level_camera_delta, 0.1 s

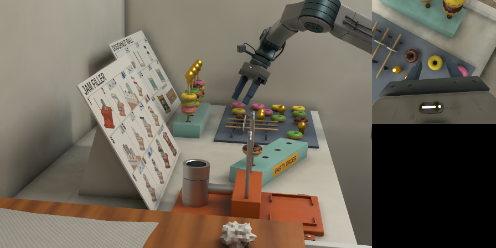R 195 420 1850, -45 87 -21, -42 0 91, 62. Base. Camera 485, 1 27 96, 100 -2 0

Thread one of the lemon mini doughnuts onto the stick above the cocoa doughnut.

R500504500500500500500 B500500500
